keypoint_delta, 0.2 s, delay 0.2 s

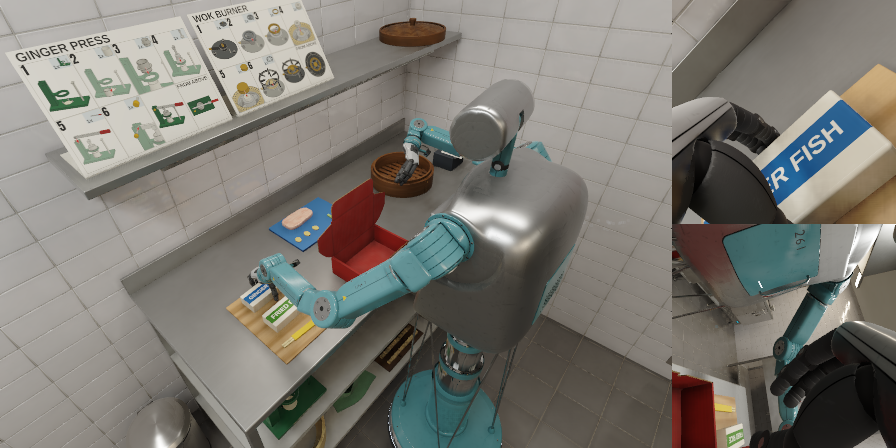R 189 755 1182, -56 73 -38, 11 -39 -91, 34, tips 15 22 124, 21 71 126, 4 71 125. L -302 1001 896, 0 100 0, 75 0 -66, 88, tips 15 5 124, 21 -98 125, 4 -98 125. Base. Camera 1027, -4 62 78, 100 6 0

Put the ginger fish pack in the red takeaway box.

R500500500499502505500498496t500500500i500500500m500500500 L500500500480500518521499483t500486500i500515500m500514500
